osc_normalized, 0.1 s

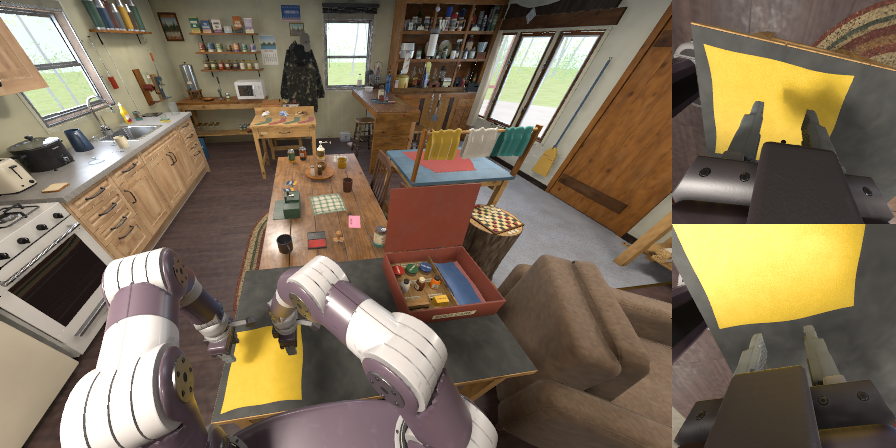R 369 93 115, -1 0 -100, 100 1 -1, 46. L 371 285 117, 0 0 -100, 100 2 0, 46. Base. Camera 28 -9 894, 77 -10 -63, -13 -99 0

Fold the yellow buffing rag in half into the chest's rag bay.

[-0.004, 0.009, -0.084, 0.003, 0.004, 0.004, 0.03, -0.008, 0.009, -0.079, -0.002, 0.003, 0.008, 0.01, 0.000, 0.000, 0.000]
